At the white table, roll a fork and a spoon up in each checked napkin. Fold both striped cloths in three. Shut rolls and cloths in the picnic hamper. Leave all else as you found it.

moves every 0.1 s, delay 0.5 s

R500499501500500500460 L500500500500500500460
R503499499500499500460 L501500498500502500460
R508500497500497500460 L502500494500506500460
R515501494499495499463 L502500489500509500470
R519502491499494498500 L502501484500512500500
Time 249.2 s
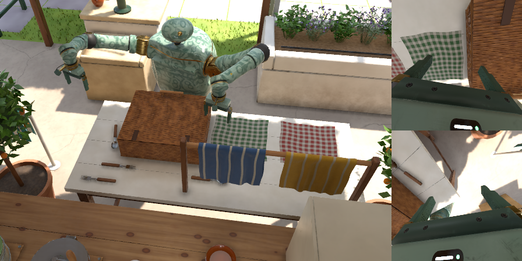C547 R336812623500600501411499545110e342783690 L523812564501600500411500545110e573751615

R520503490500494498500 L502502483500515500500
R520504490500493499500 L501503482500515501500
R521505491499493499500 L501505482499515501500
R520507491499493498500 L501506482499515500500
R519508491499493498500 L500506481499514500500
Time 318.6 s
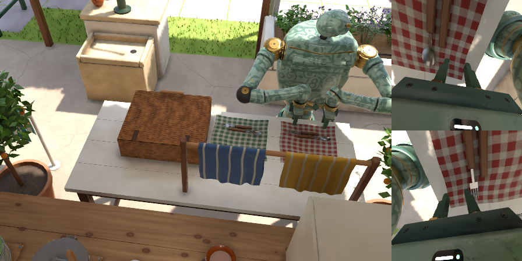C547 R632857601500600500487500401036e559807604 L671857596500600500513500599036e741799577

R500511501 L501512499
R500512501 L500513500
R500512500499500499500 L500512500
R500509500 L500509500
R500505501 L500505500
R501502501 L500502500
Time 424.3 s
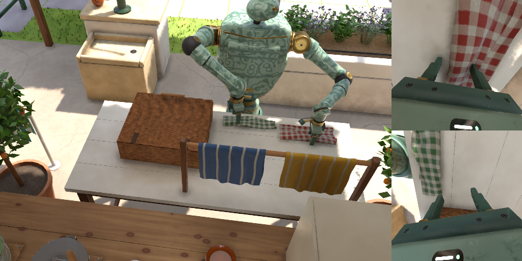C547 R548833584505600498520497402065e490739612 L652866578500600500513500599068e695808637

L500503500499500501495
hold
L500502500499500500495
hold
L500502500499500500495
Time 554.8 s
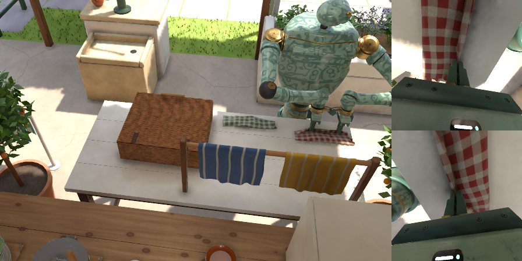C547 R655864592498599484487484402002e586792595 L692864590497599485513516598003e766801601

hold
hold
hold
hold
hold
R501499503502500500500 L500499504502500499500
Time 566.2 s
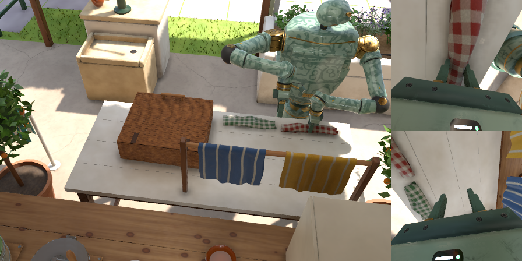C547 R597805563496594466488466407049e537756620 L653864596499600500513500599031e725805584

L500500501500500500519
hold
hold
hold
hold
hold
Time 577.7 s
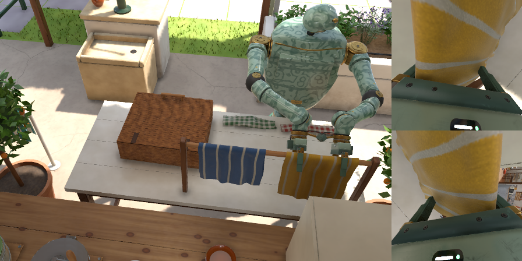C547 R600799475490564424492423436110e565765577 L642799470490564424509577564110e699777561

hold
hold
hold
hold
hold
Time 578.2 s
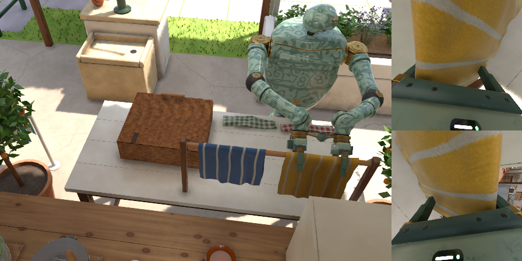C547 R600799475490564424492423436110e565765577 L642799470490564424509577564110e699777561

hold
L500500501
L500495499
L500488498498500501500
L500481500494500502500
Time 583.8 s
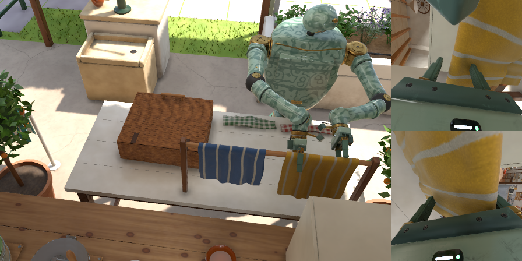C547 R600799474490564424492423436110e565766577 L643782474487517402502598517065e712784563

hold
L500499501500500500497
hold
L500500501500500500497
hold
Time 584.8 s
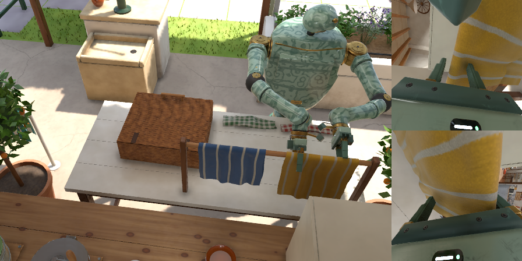C547 R600799474490564424492423436110e565766577 L643781474487518403502598518050e712783563

hold
L500499500500500500497
hold
L500499501500500500497
hold
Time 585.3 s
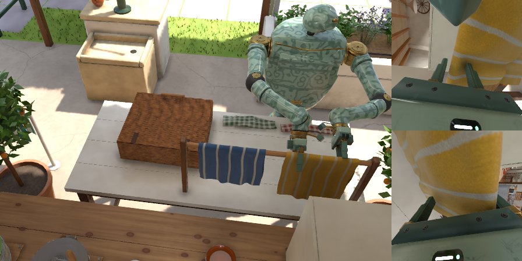C547 R600799474490564424492423436110e565766577 L643781474487518403502598518044e712783563

L500500501500500500497
hold
L500499500500500500497
hold
L500499501500500500497
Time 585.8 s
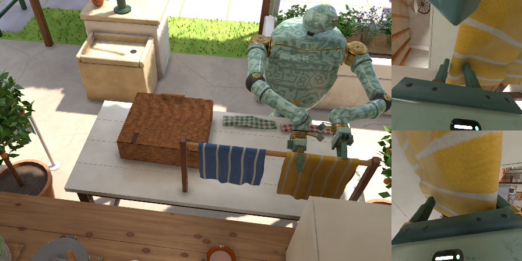C547 R600799474490564424492423436110e565766577 L643781474487517402502598517035e712784563

hold
L500500501500500500497
hold
L500500501500500500497
hold
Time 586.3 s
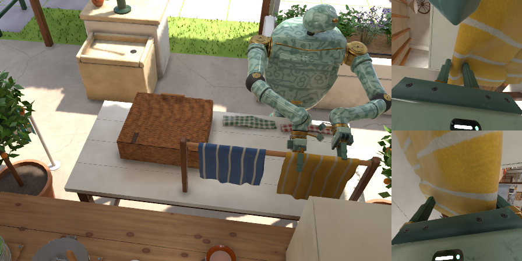C547 R600799474490564424492423436110e565766577 L643781473487517402502598517029e712784563

hold
hold
hold
hold
hold
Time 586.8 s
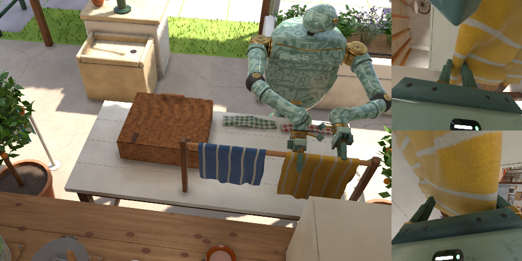C547 R600799474490564424492423436110e565766577 L643781474487517402502598517024e712784563

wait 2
R500495499
R500488498498501499500e501488501
R500478501494501500500
R500472506491500501500
R500472509490500501500
R501475509489500501500
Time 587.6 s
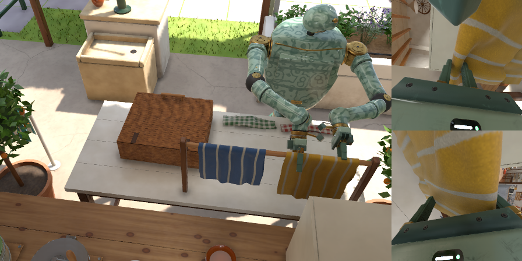C547 R600799474490564424492423436110e565766577 L643781474487517402502599517024e712784563

R501481508489500502500
R501487506490500502500
R501492503493500501500
R500496502496500500500
R500499501498500500500
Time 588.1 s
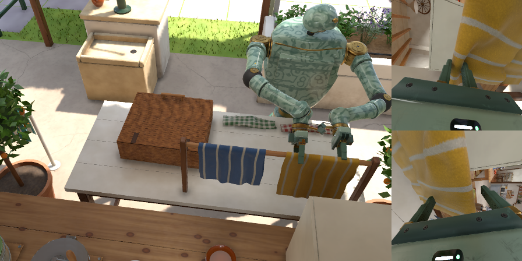C547 R600788476489555417492417445109e560759578 L643781474487517402502599517024e712783563

hold
hold
R500499501500500500496
hold
R500499501500500500496
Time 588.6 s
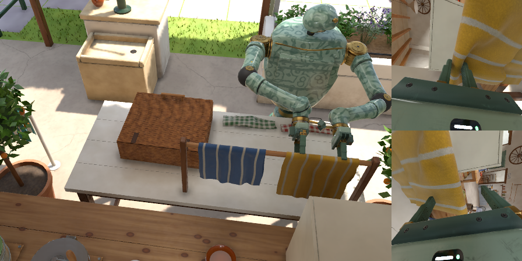C547 R601782478488542410494409459109e556758580 L643781474487517402502599517024e712783563

hold
R500500500500500500496
hold
R500500501500500500496
R500499501
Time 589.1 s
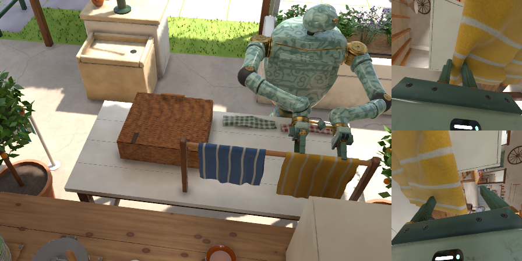C547 R600782478488541409494409460105e555758580 L643781474487517402502599517024e712783563

R500499501500500500496
hold
R500499500500500500496
R500499500
R501500501500500500496
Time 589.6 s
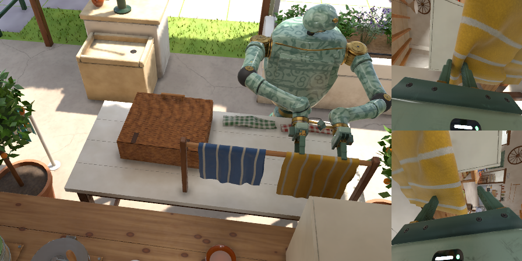C547 R600782478488541410494409459093e555758580 L643781474487517402502599517024e712783563

hold
R500500501500500500496
hold
R500499500500500500496
hold
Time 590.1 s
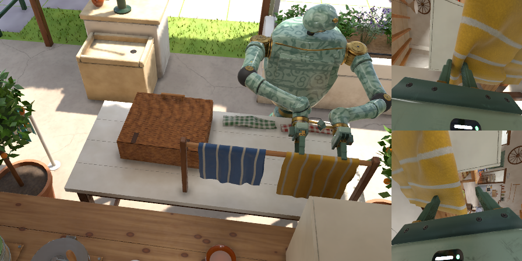C547 R600782478488541410494409459085e555758580 L643781474487517402502599517024e712783563

R500499501500500500496
hold
R500499501500500500496
hold
R500499500499500500496
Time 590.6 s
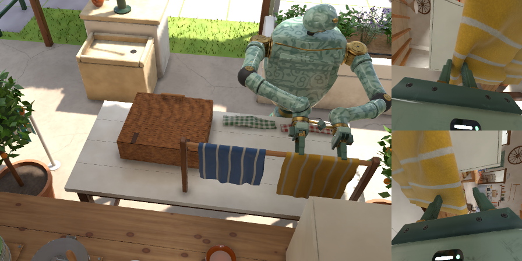C547 R601782478488541410494409459073e556758580 L643781474487517402502599517024e712783563

hold
R500500501500500500496
hold
R500499501500500500496
hold
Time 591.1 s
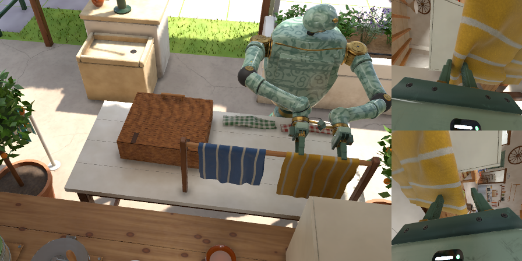C547 R601782478488541410494409459065e555758580 L643781474487517402502599517024e712783563

R500500500500500500496
hold
R500499501500500500496
R500499501
R500499501500500500496
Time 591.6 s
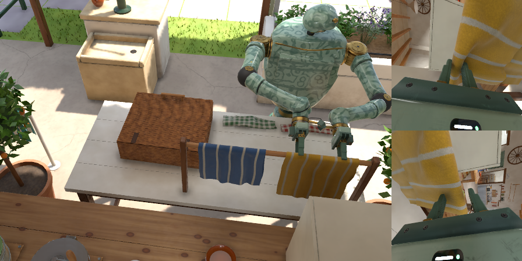C547 R601782478488541409494409460053e555758580 L643781474487517402502599517024e712783563

hold
R500499500500500500496
hold
R500500501500500500496
hold
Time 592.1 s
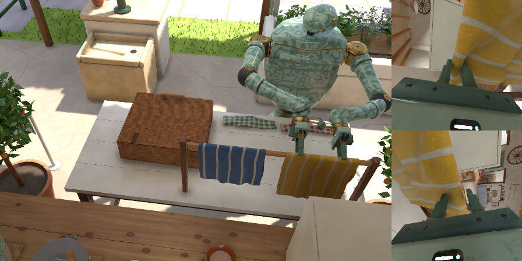C547 R600782478488541409494409460045e555758580 L643781474487517402502599517024e712783563

R500500501500500500496
hold
hold
hold
hold
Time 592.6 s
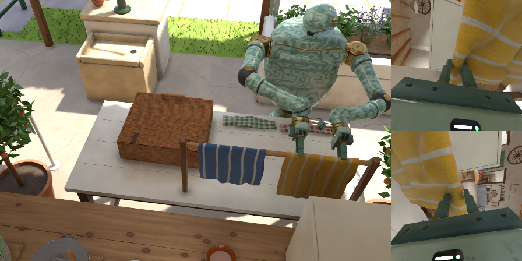C547 R600782478488541410494409460033e555758580 L643781474487517402502599517024e712783563

hold
R500499500500500500496 L500500501500500500496
hold
R500500501500500500496
hold
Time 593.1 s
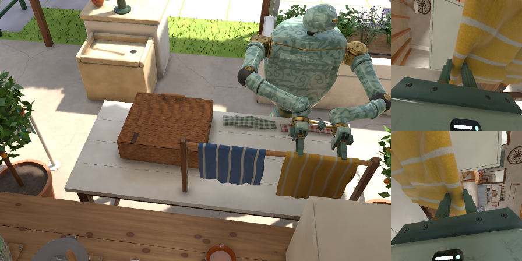C547 R600782478488541409494409460030e555758580 L643781474487517402502599517024e712783563

R500501501500500500496
hold
R500502501501500500496
hold
hold
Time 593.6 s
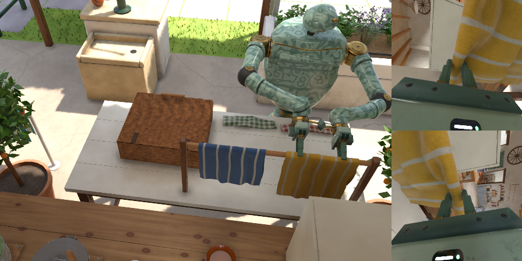C547 R600781478488540409494409460025e555758580 L643781474487517402502599517024e712783563

hold
hold
hold
hold
hold
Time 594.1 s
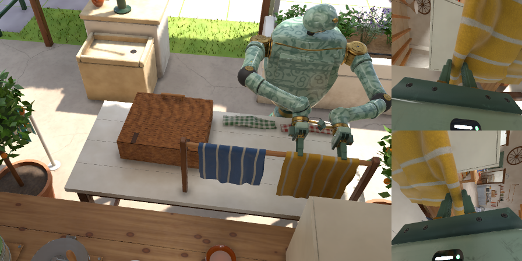C547 R600781478488540409495408460024e555758580 L643781474487517402502599517024e712783563

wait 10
R500500502
R500499502 L501499502
R501499502500500500505 L501499503
R501498503 L501499504
R500498504
hold
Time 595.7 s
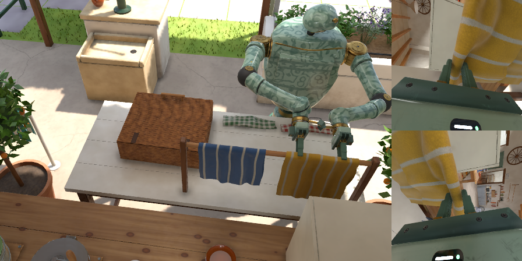C547 R600781478488540409495408460024e555758580 L643781474487517402502599517024e712783563

L501499505
R501498504
hold
R501498505e499495501 L501499505
hold
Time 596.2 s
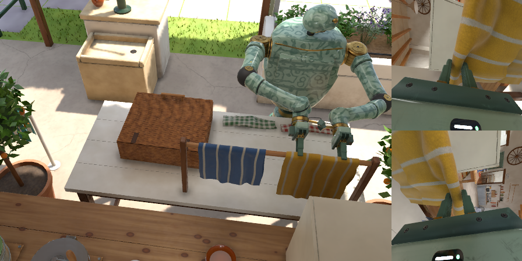C547 R600781478488540409495409460024e555758580 L643781474486517402503599517024e712783563

R501498505
L500499505501499500505
R501498505
L501499505500500501500
R501497506
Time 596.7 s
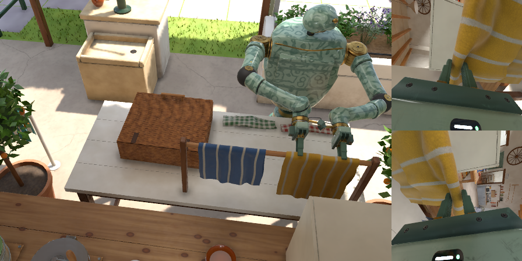C547 R600781479488540409495408460024e555757580 L643781474487517402503599517024e713784563

L501498506
hold
hold
R501497506
L500499505
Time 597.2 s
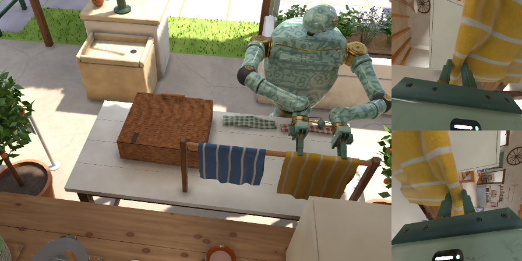C547 R600781479488540409495408460024e555757580 L643781474487518402502598517024e713784563

R501498505 L500499505
R501499503500501499505
R500500500501500500505 L500499500500500500505
R500500500501500500505
R500501499500500500505 L500499500500500500505
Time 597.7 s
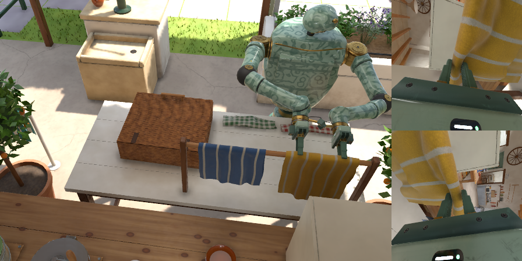C547 R600781479488540409495409460023e554756580 L643781475487517402502598517024e713784563

R500501499500500500505 L500500499500500500505
R499501499500500500505
L500500498500500500505
R500501499500500500505
R500501499 L500500497500500500505
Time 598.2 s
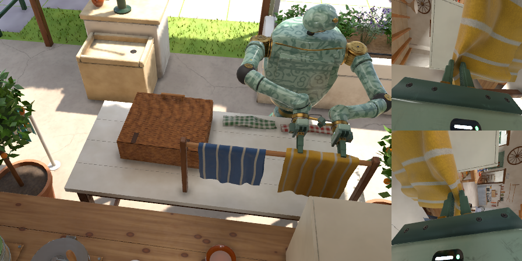C547 R601780481488541409495409460014e554756581 L643781477487517402502598517015e713784564

L500500498
R500500500 L500502497500500500505
hold
L500503498501500499505
hold
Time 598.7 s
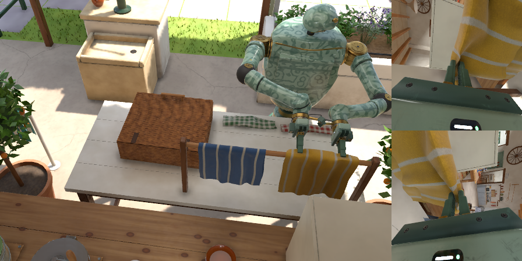C547 R601780482488540409494408460010e554756580 L643780478487518402502598518009e714784564

R500500500 L500504499
hold
R500500500
R500499501 L501504499
hold
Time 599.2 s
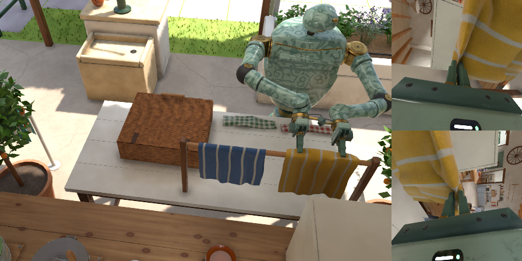C547 R601780482488540409495408460010e554756581 L643779478487516402501599516004e714784564

L500504500
R500500500
hold
R500500500 L501503499501500500505
R500500500
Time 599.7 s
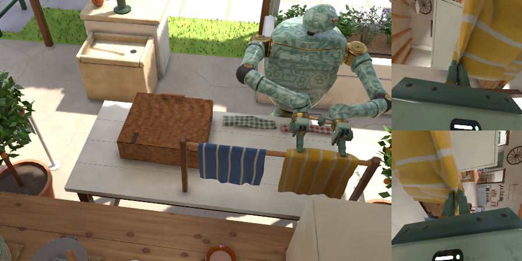C547 R601779482488540409494408460010e553756581 L643779478487516402502599516004e714784564

hold
R500499501 L501501499
hold
hold
R501500501 L500500500
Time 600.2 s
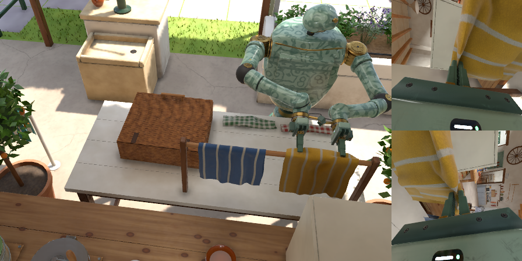C547 R601779482488540409494408460010e553755581 L643780479486517402502599517003e715785564

hold
R500499501
hold
hold
hold
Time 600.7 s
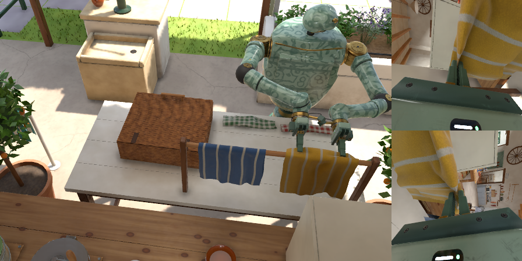C547 R601779483488540409494408460010e553755581 L643780479486517402502599517003e715785564

hold
hold
hold
hold
hold
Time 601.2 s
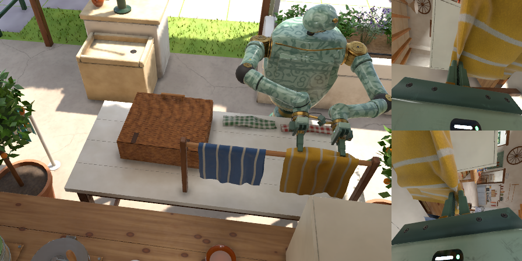C547 R601779483488540409494409460010e553755581 L643780479486517402502598517003e715785564

hold
hold
R500500500500500500492
hold
hold
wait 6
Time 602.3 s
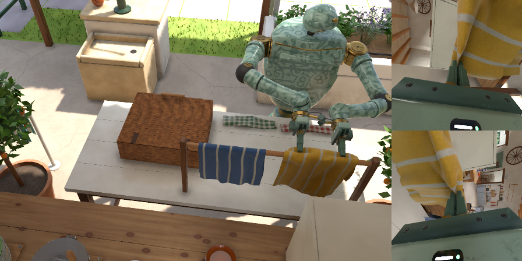C547 R601779483488540409495408460002e553755581 L643780479487517402502598517003e715785564

hold
hold
hold
hold
hold
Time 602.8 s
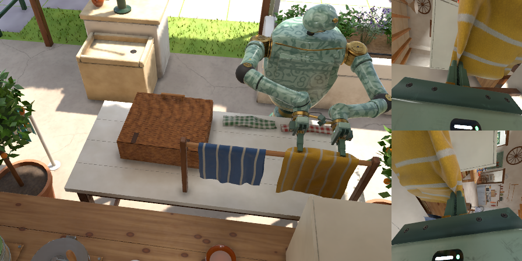C547 R601779483488540409495408460002e553755581 L643780479487517402502598517003e715785564

hold
hold
hold
hold
hold
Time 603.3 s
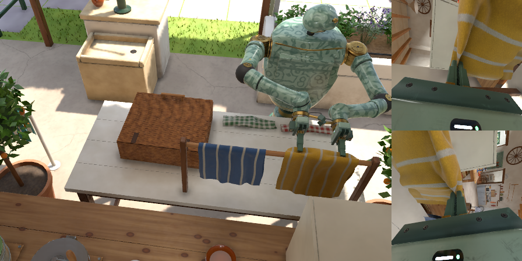C547 R601779483488540409495408460002e553755581 L643780479487517402502598517003e715785564

hold
hold
hold
hold
hold
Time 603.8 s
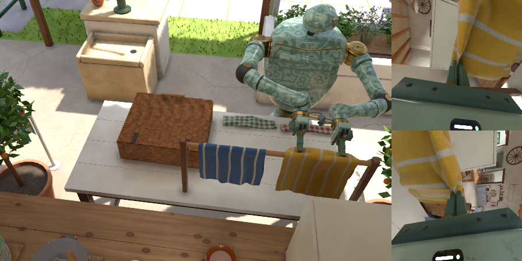C547 R601779483488540409495408460002e553755581 L643780479487517402502598517003e715785564

hold
hold
hold
hold
hold
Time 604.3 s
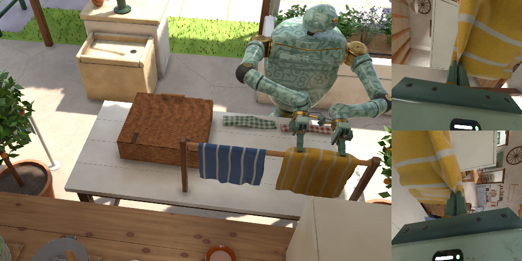C547 R601779483488540409495408460002e553755581 L643780479487517402502598517003e715785564

hold
hold
R500500502501500500504 L501499502500500500504
R500499504 L501497504501499499500
R500497507501500500500 L501494506
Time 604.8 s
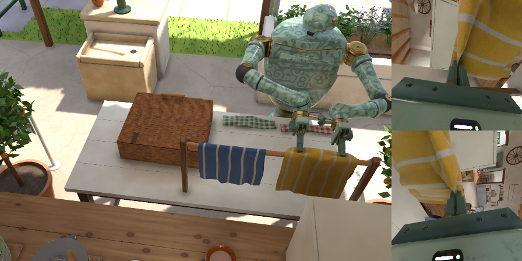C547 R601779483488540409495408460002e553755581 L643780479487517402502598517003e715785564

R501495511501500500500e497490503 L501492509501500499500
R501495512501500500500 L501492510502500500500
R501495511501500500500 L502493509
R501496508 L501496506501500499500
R501497505501500500500 L500497504
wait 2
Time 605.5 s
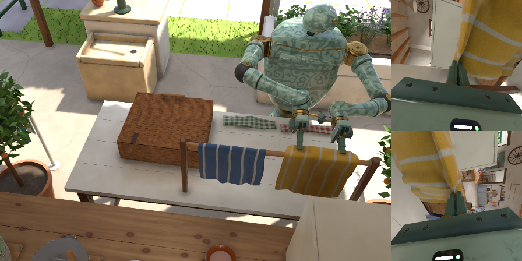C547 R601778486488541410495409459002e552753582 L644778481487519403503598519002e715784564

hold
hold
hold
hold
R500498502 L500498502
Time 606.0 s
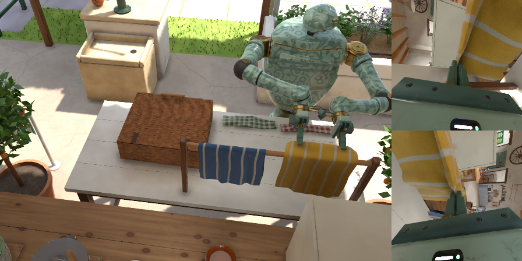C547 R602776489488543410494410457002e550750583 L644776484488521403503598521002e716783564

R501491507501500500500 L501492507502500500500
R502482514502500499500 L502483513504500500500
R502472520502500499500 L502472519506500500500
R503466522503500500500 L502465522508500500500
R503461519504500500500 L502462520508500499500
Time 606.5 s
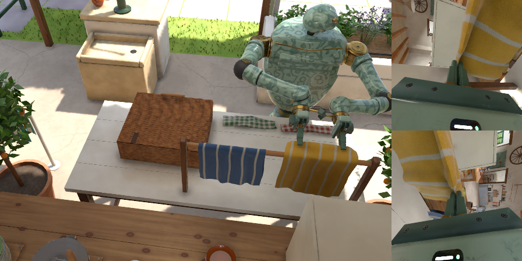C547 R602776489488543410495410457002e550750583 L644776484488521403503598520002e716783564

R502459515504500500500 L502460516507500499500e492470496
R502459512503500500500 L502459512507500499500
R502459512503500500500 L501458511507500499500
R501458511503500499500 L501457511507500499500
R501457511502500499500 L501457512506500499500
